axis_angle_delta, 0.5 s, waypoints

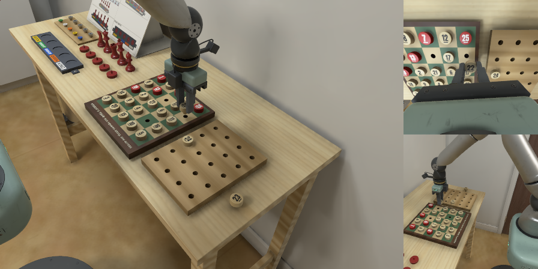R 563 -36 72, -1 0 -100, 9 -100 0, 27. Camera 159 -577 588, 48 56 -68, 78 -63 4

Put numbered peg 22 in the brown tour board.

position: 0.9 1.1 -0.6; rotation: 0.41 -0.90 0.17 0.3; gripper: 0.0
